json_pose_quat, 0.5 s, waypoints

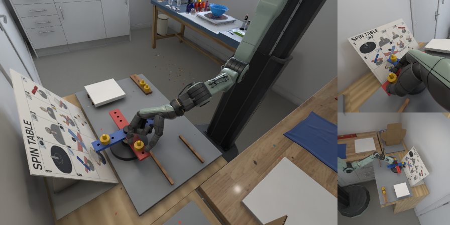R 775 82 122, 68 38 -63, 48 -88 0, 28, tips 19 24 149, 20 88 150, 8 53 84, -13 51 74. Base. Camera 933 363 606, -49 -50 -71, -79 61 11
{"arm": {"position": [0.775, 0.082, 0.122], "rotation": [0.108, -0.874, -0.223, -0.419], "gripper": 0.028, "thumb": [0.019, 0.024, 0.149], "index": [0.020, 0.088, 0.150], "middle": [0.008, 0.053, 0.084], "ring": [-0.013, 0.051, 0.074]}, "base": [0.000, 0.000, 0.000]}

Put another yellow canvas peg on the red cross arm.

{"arm": {"position": [0.756, 0.064, 0.142], "rotation": [0.109, -0.873, -0.225, -0.419], "gripper": 0.026, "index": [0.019, 0.088, 0.149], "middle": [0.008, 0.052, 0.089], "ring": [-0.013, 0.048, 0.079]}}
